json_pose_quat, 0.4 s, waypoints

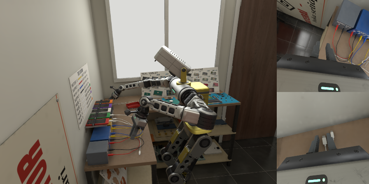R 669 -539 49, 76 -1 -65, -1 -100 0, 26. L 447 370 205, 43 6 -90, 14 -99 0, 21. Base. Camera 448 1152 740, -6 -94 -34, -99 8 -6
{"right": {"position": [0.669, -0.539, 0.049], "rotation": [0.002, 0.908, -0.006, 0.418], "gripper": 0.026}, "left": {"position": [0.447, 0.370, 0.205], "rotation": [0.014, -0.973, -0.069, -0.221], "gripper": 0.021}, "base": [0.000, 0.000, 0.000]}

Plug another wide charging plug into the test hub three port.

{"right": {"position": [0.667, -0.538, 0.017], "rotation": [0.000, 0.908, -0.003, 0.418]}}
